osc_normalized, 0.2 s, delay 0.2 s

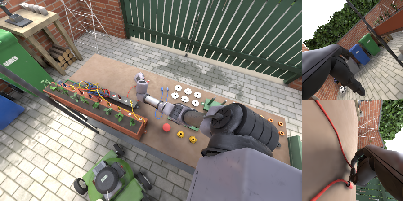R 542 -593 12, -9 -66 -75, 95 -28 13, 0, tips 14 39 108, 21 54 110, 5 44 72, -11 40 63, -27 38 57. L 416 322 138, 55 1 -83, -82 16 -54, 96, tips 15 12 123, 26 -105 124, 5 -106 125, -16 -106 122, -40 -102 103. Base. Head -63 60. Camera 190 -59 782, 23 -44 -87, -89 -45 0

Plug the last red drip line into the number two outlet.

[0.011, 0.203, 0.200, 0.313, -0.003, 0.005, 1.00, -0.001, -0.009, 0.005, 0.000, 0.008, 0.006, 0.000, 0.000, -0.012, 0.000, 0.003, -0.012, 0.000, 0.000, -0.008, 0.000, 0.000, 0.000, 0.000, 0.000, 0.000, -1.00, 0.000, 0.000, 0.000, 0.000, 0.000, 0.000, 0.000, 0.000, 0.000, 0.000, 0.000, 0.000, 0.000, 0.000, 0.000, 0.000, 0.000, 0.000, 0.000, 0.000]
